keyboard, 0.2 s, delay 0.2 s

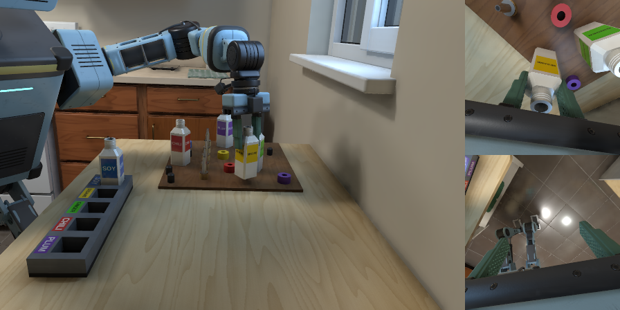R -539 112 454, 0 100 0, -60 0 -80, 110. L 47 259 862, 7 99 -11, 82 1 58, 43. Base. Camera 1153, 1 32 95, 100 -4 0

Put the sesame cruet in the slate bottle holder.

L> a43 r3 s35 e5 x14
